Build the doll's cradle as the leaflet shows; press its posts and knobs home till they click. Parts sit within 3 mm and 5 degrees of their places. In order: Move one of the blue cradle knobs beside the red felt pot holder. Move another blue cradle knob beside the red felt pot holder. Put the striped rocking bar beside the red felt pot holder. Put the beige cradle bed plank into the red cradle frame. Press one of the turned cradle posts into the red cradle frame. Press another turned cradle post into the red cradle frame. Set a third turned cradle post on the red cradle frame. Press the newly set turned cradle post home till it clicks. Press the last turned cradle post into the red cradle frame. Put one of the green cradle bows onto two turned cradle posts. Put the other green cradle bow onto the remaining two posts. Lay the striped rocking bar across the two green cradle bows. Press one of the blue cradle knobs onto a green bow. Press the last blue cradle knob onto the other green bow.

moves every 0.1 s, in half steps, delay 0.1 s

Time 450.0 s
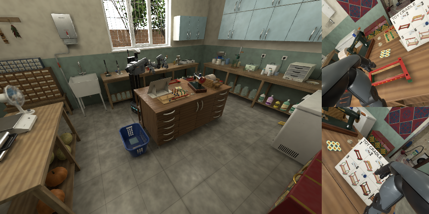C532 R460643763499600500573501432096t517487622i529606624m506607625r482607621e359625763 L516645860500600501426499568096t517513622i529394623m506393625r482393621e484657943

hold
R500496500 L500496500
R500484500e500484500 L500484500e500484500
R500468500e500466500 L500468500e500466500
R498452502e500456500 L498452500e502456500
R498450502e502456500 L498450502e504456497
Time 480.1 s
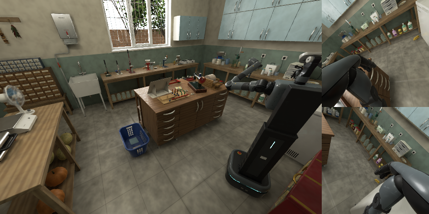C532 R880618581500600499554501584096t517487622i529606623m506607625r482607621e897600481 L775620619499600500446499416096t517513622i529394623m506393625r482393621e699632574

L498500500 B550504584
B551505584
B552505586
B552505585
B552505583
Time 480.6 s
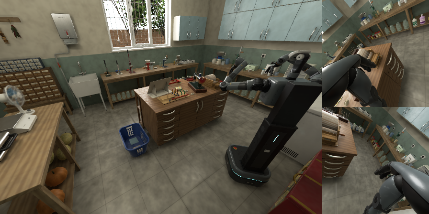C532 R850618635500600499525501597096t517487622i529606623m506607625r482607621e897600546 L738620637500600499476499403096t517513622i529394623m506393625r482393621e680632570

L498500498 B551505583
B550504583
R497498496 B550504582
B549504580
B548504580
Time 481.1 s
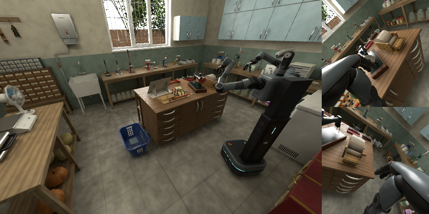C532 R799618680500600499490501600096t517487622i529606623m506607625r482607621e878600607 L693620644500600499510499401096t517513622i529394623m506393625r482393621e663632562

B546504577
B545504574
B543504571
B541504566
B539503562
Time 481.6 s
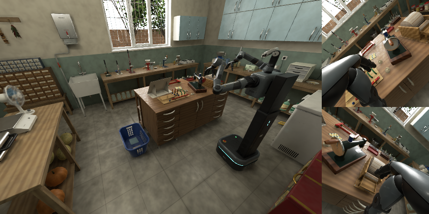C532 R748618701501600499462501593096t517487622i529606623m506607625r482607621e843600654 L656621636500600499538499408096t517513622i529394623m506393625r482393621e651632549

R502498498 L502498498 B537503558
L502500500 B533503553
B531503549
B528502542
R502498498 B525502536
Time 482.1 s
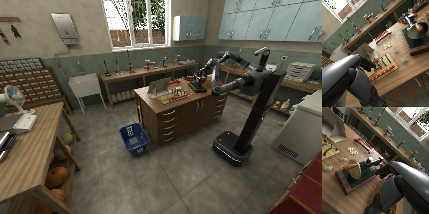C532 R705618707501600500442501582096t517487622i529606623m506607625r482607621e807600683 L630621624500600499558499418096t517513622i529394623m506393625r482393621e645632537

L502498500 B522502531
L504498501 B519501527
R504500499 B515501520
B512501516
R506498499 L504496499 B509501514
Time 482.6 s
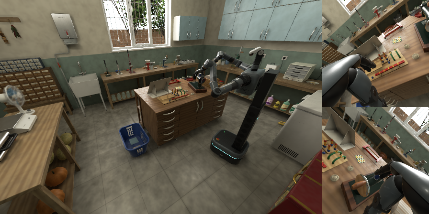C532 R683618707501600500434501575096t517487622i529606623m506607625r482607621e785600696 L618621616501600499567499426096t517513622i529394623m506393625r482393621e642632531

B505501509
hold
hold
hold
hold
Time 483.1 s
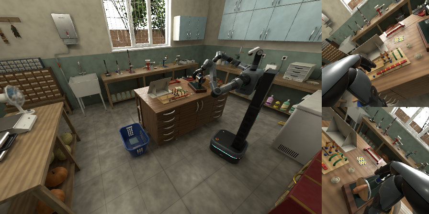C532 R680618707501600500432501574096t517487622i529606623m506607625r482607621e781600699 L616620615500600499568499427096t517513622i529394623m506393625r482393621e641632530

hold
hold
hold
hold
hold
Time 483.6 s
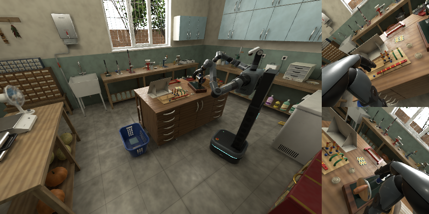C532 R679618707501600500432501573096t517487622i529606623m506607625r482607621e780600699 L616620614500600499568499427096t517513622i529394623m506393625r482393621e641632529

hold
B500500500
B502500504
B506500512
B511500522
B515500530
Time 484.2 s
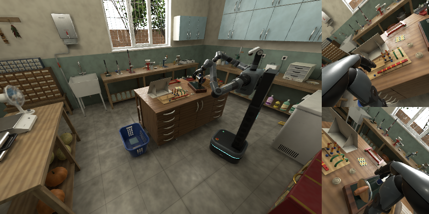C532 R677618706500600500431500572096t517487622i529606623m506607625r482607621e777600700 L615620612500600499570499428096t517513622i529394623m506393625r482393621e641632528

R492502499 L494504499 B519501536
B523501543
B527501549
L498500498 B530501554
B532501562
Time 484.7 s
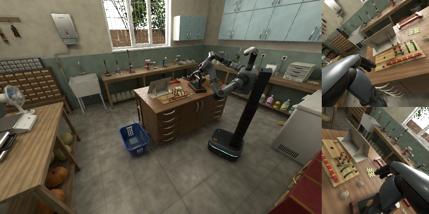C532 R647618697501600500420500560096t517487622i529606623m506607625r482607621e748600708 L602620595500600499580499441096t517513622i529394623m506393625r482393621e642632516

B534502568
R497500496 B537502574
L499500496 B538502577
B538502578
B539503582
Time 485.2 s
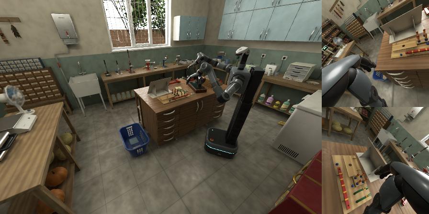C532 R603618675501600500407501537096t517487622i529606623m506607625r482607621e698600711 L587620564501600500593499464096t517513622i529394623m506393625r482393621e646632499

B539503582
B539503580
B538503577
B537503576
B534502571
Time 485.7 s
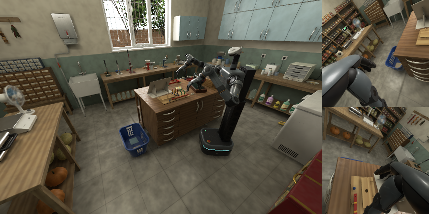C532 R563618636501600500400501507096t517487622i529606623m506607625r482607621e642600699 L581620525501600500600499494096t517513622i529394623m506393625r482393621e658632480

B531502564
B529502559
B526502553
B522501544
B518501536
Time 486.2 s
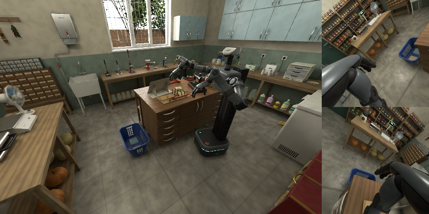C532 R541618596501600501402501482096t517487622i529606623m506607625r482607621e602600677 L585620493501600500598499518096t517513622i529394623m506393625r482393621e670632469

R503498506 L503498504 B514501529
B510501522
L501498504 B506501512
R503498504
hold
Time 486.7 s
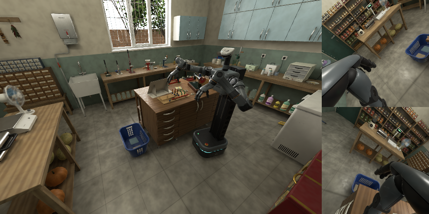C532 R535618580500600501404501473096t517487622i529606623m506607625r482607621e588600666 L588621482501600500596499527096t517513622i529394623m506393625r482393621e675632465

hold
hold
hold
hold
hold
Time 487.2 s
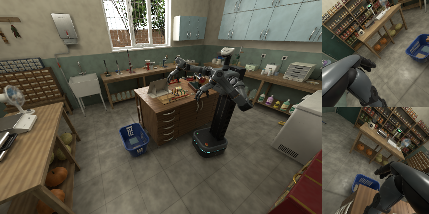C532 R535618580500600500404500473096t517487622i529606623m506607625r482607621e588600666 L588620482501600500596499527096t517513622i529394623m506393625r482393621e675632465

hold
hold
B500500500
Rr500495501
Rr502473499
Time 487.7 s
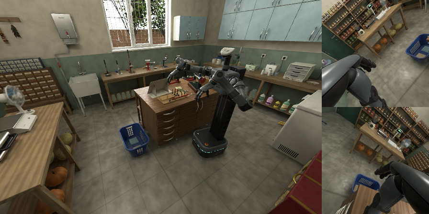C532 R535618580500600501404501473096t517487622i529606623m506607625r482607621e588600666 L588620481501600500596499528096t517513622i529394623m506393625r482393621e676632465

Rr505441478
Rr504442453
Rr502467449
hold
Rr500499491
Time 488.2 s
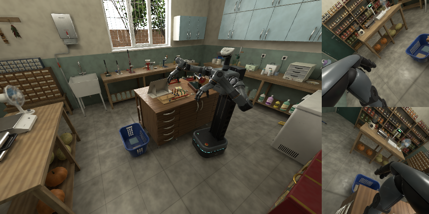C532 R535618580500600501404501473096t517487622i529606623m506607625r487540573e588600666 L588620481501600500596499528096t517513622i529394623m506393625r482393621e676632465

Rr500500497
R501504504500502500500t500504501i500496501m500496500
R500518514500506500500t500510502i499491501m500490500
R497534527500512500500t500510501i499489501m500488500
R497552541500520500500t500512501i499488500m500488500
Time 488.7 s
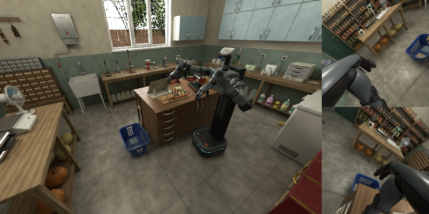C532 R535621582500600501403501476089t517494623i528599625m506600625r487540567e588601667 L588620481501600500596499528096t517513622i529394623m506393625r482393621e676632465

R497566551500526500500t500512500i499489500m500488500
R496576559500528500500t500511500i499489500m500488500
R496580561500530500500t500511500i499489500m500488500
R496580561500530500500t500512500i499489500m500488500
R496580561500530500500t500510500i499488500m500488500
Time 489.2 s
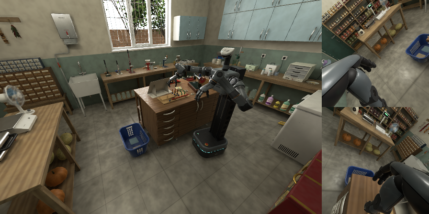C532 R533640596500600500400500501053t517511624i527581625m506581625r487540567e593606677 L588620481501600500596499528096t517513622i529394623m506393625r482393621e676632465

R496580561500532500500t500509500i500495500m500495500
R496582563502532500500t500503500i500495500m500495500
R496580561502530500500t500506499i500495499m500495499r500500499
R496580561500530500500t499500500i500498500m500499500r500499500
R496580561500530500500t500503500i500498500m500499500r500500501
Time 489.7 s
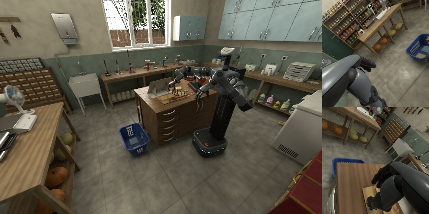C532 R532662613500600500404500529031t517522623i526569624m506570624r487540566e599610685 L588620481501600500596499528096t517513622i529394623m506393625r482393621e676632465

R496580563500530500500t501513497i500494499m500494498r500500498
R496580561500532500500t500502500i500501500m500499500r500501500
R496580561500532500500i500502500m500502500
R496582561500530500500m500504501r500500501
R494578561500530500500
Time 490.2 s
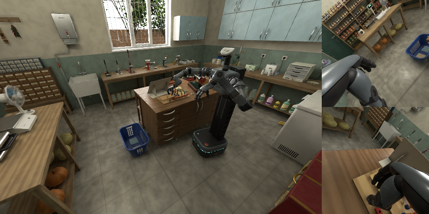C532 R530683630500600500417500555027t517525623i526569624m506569624r487541566e602616688 L588620481501600500596499528096t517513622i529394623m506393625r482393621e676632465

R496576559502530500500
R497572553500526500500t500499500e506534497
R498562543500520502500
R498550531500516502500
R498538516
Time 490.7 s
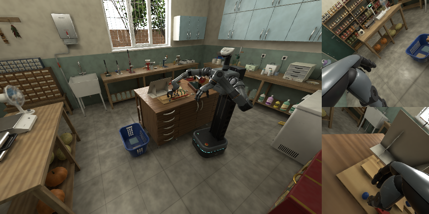C532 R529702643500600500432500573030t517524624i526570624m506570624r487540567e604624689 L588620481501600500596499528096t517513622i529394623m506393625r482393621e676632465

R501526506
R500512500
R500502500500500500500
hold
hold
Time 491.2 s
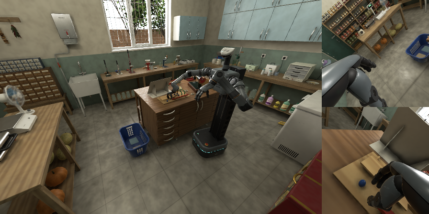C532 R529707645500600500433500575030t517524624i526570624m506570624r487540567e604627688 L588620481501600500596499528096t517513622i529394623m506393625r482393621e676632465

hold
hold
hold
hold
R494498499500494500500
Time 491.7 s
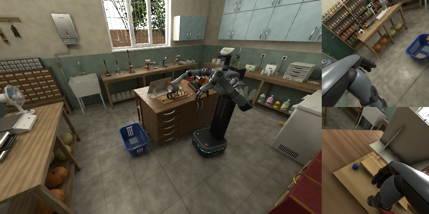C532 R529707645500600500433500575030t517524624i526570624m506570624r487540567e604627688 L588620481501600500596499528096t517513622i529394623m506393625r482393621e676632465

R486498498500486500500
R477496497500478500500
R471494496500472500500
R467494494500466500500
R465494495500464500500
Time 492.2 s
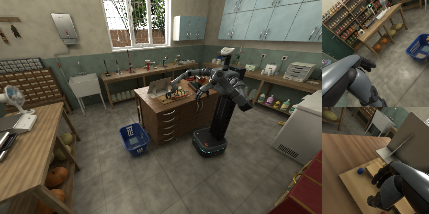C532 R524706644500600500421500561030t517524624i526570624m506570624r487540567e604626688 L588620481501600500596499528096t517513622i529394623m506393625r482393621e676632465

R463492495500462502500
R461492497500462502500
R461492497500462502500
R463492495498464500500
R465492495498464500500
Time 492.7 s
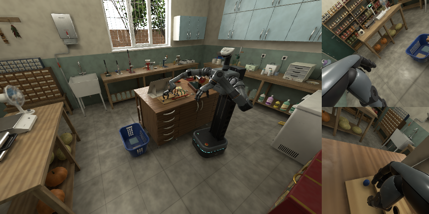C532 R513705642500600501405500530030t517524624i526570624m506570624r487540567e603624688 L588620481501600500596499528096t517513622i529394623m506393625r482393621e676632465

R465494495498466502500
R469496496500470502500
R475500497500476502500
R484512498498484500500
R492522499498492500500
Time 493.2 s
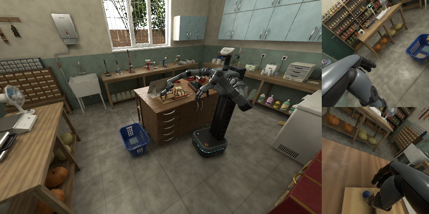C532 R505704641500600500400500503030t517524624i526570624m506570624r487540567e602625686 L588620481501600500596499528096t517513622i529394623m506393625r482393621e676632465

R498516500
hold
hold
hold
R500512502500498500500
R500524502
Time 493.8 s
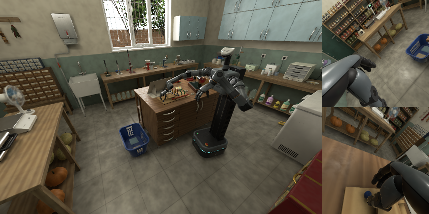C532 R505707641500600500400500501030t517524624i526570624m506570624r487540567e601627684 L588620481501600500596499528096t517513622i529394623m506393625r482393621e676632465

R500532502
R500532500
R502528502
R502522500
R500512500
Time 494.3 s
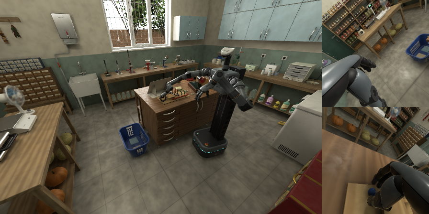C532 R505714641500600500400500500030t517524624i526570624m506570624r487540567e601630682 L588620481501600500596499528096t517513622i529394623m506393625r482393621e676632465

hold
hold
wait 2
R500500500t500503500i500498500m500498500
Rt500505500i500496500m500496500
Rt500505500i500496500m500496500
